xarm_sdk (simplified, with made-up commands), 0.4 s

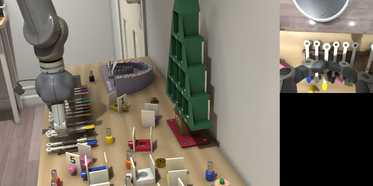R 396 -175 39, 1 1 -100, 53 85 1, 1, tips 0 -14 158, 30 123 159, 0 10 161, -30 120 161. Camera -6 -944 513, 61 68 -41, 72 -69 -6
arm.set_servo_cartesian([395.6, -175.3, 38.9, 179.2, 0.0, 147.8])
arm.set_gripper_position(5)
arm.move_thumb(0.0, -13.7, 157.8)
arm.move_index(30.3, 122.6, 159.0)
arm.move_middle(0.0, 10.4, 160.5)
arm.move_ring(-30.3, 119.8, 161.4)

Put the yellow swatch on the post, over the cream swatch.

arm.set_servo_cartesian([396.2, -175.1, 41.4, 179.3, -0.1, 147.7])
arm.set_gripper_position(0)
arm.move_thumb(0.0, -13.1, 157.2)
arm.move_index(30.3, 122.5, 159.2)
arm.move_middle(0.0, 8.9, 159.6)
arm.move_ring(-30.3, 123.0, 158.5)
